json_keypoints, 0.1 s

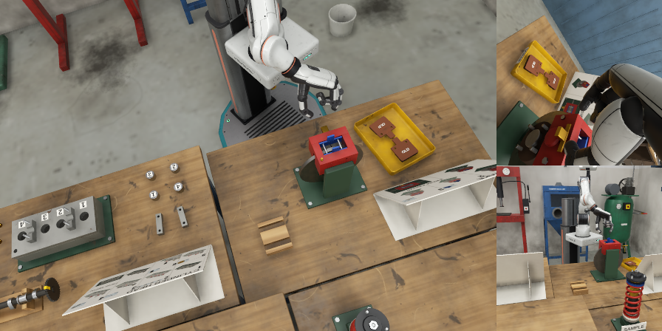R 516 -135 335, 41 -20 -89, 43 90 0, 38, tips 19 25 169, 21 108 170, 9 62 104, -14 58 91, -31 56 81. Camera 1025 -675 1440, -42 19 -89, 63 76 -14
{"arm": {"points": [466.4, -110.6, 441.5, 502.9, -160.9, 334.8, 528.1, -108.1, 334.6], "thumb": [19.5, 25.2, 169.1], "index": [21.5, 108.1, 170.0], "middle": [8.7, 61.9, 104.3], "ring": [-14.1, 58.0, 90.9], "little": [-31.1, 56.5, 81.4]}}

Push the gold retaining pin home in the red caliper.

{"arm": {"points": [446.3, -101.8, 471.3, 481.5, -152.2, 364.0, 507.1, -98.5, 363.7], "thumb": [20.0, 24.0, 168.8], "index": [21.2, 108.9, 170.6], "middle": [8.4, 62.0, 105.4], "ring": [-14.1, 57.5, 93.4], "little": [-30.0, 56.5, 83.4]}}
